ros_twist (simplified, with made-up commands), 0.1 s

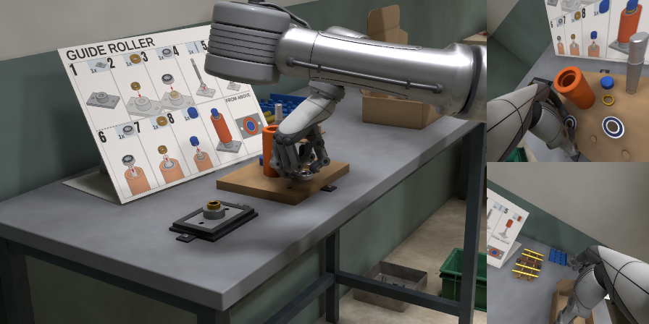R 610 -160 325, 0 0 -100, 98 -18 0, 104, tips 9 -10 133, 25 112 135, 7 113 135, -11 113 131. L 525 195 28, -8 -16 -98, -41 -89 18, 13, tips 16 -30 122, 18 -71 123, 7 -47 75, -11 -44 67. Camera -243 1112 446, 67 -67 -31, -71 -70 -4

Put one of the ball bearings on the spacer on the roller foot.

right_twist: {linear: {x: 0.000, y: 0.000, z: 0.000}, angular: {x: 0.00, y: 0.00, z: 0.00}}
right_gripper: {position: 0.104}
right_thumb: {thumb_x: 0.000, thumb_y: 0.000, thumb_z: 0.000}
right_index: {index_x: 0.000, index_y: 0.000, index_z: 0.000}
right_middle: {middle_x: 0.000, middle_y: 0.000, middle_z: 0.000}
right_ring: {ring_x: 0.000, ring_y: 0.000, ring_z: 0.000}
left_twist: {linear: {x: 0.001, y: 0.069, z: 0.050}, angular: {x: -0.04, y: -0.02, z: -0.17}}
left_gripper: {position: 0.000}
left_thumb: {thumb_x: 0.000, thumb_y: 0.000, thumb_z: 0.000}
left_index: {index_x: 0.000, index_y: 0.000, index_z: 0.000}
left_middle: {middle_x: 0.000, middle_y: 0.000, middle_z: 0.000}
left_ring: {ring_x: 0.000, ring_y: -0.005, ring_z: -0.010}
